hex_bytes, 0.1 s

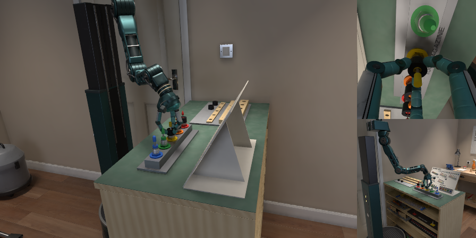R -56 385 964, 0 100 1, -75 0 66, 27, tips 0 -19 151, 19 11 151, -21 12 152. Base. Camera 1332, -2 33 94, 100 7 0

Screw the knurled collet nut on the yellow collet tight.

8008008007FD806895EB1800800800800800800800800800800800800
